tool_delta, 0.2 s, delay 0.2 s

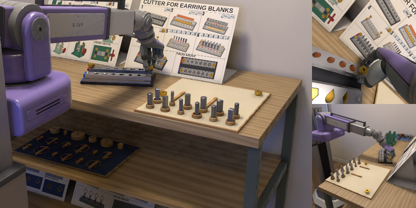R -19 575 1844, 2 100 1, 35 -2 94, 29, tips 15 26 122, 24 70 123, 6 71 122, -9 31 78, -18 32 70. Base. Camera 626, 0 37 93, 100 -1 0

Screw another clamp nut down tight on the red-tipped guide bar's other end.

R500501499498505397501t500499500i500500500m499501500r500500499l500500501 B500500500
